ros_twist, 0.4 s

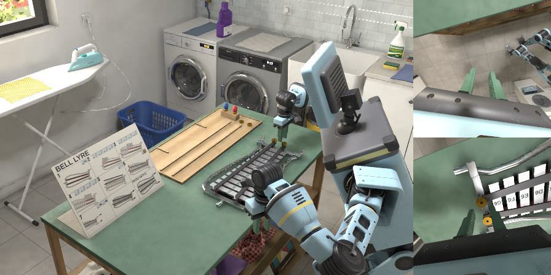R 334 -378 90, -1 0 -100, 50 86 0, 33. L 399 389 197, 1 -1 -100, -80 -59 0, 29. Base. Camera 408 1421 1145, 14 -85 -51, -99 -16 0

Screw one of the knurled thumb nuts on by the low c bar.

right_twist: {linear: {x: 0.141, y: -0.159, z: 0.021}, angular: {x: 0.01, y: -0.01, z: 0.27}}
right_gripper: {position: 0.033}
left_twist: {linear: {x: 0.000, y: 0.000, z: 0.000}, angular: {x: 0.00, y: 0.00, z: 0.00}}
left_gripper: {position: 0.029}
cmd_vel: {linear: {x: 0.000, y: 0.000}, angular: {z: 0.000}}
